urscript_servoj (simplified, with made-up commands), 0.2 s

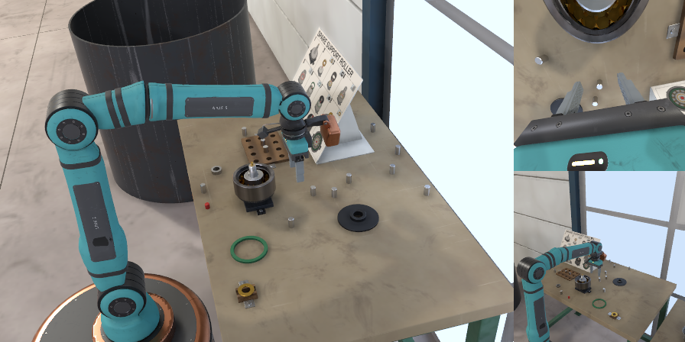R joints -1 -3 104 0 78 1, 626 10 93, 0 0 -100, 0 100 0, 64. Base. Camera 344 -1288 1063, 11 80 -59, 98 -20 -10
servoj([-0.0172, -0.0463, 1.8211, 0.0009, 1.3681, 0.0125])
rq_move(108)
set_base([0.000, 0.000, 0.0000])

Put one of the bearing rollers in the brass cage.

servoj([-0.0021, 0.0257, 1.8043, 0.0018, 1.3053, -0.0031])
rq_move(184)
set_base([0.000, 0.000, -0.0001])
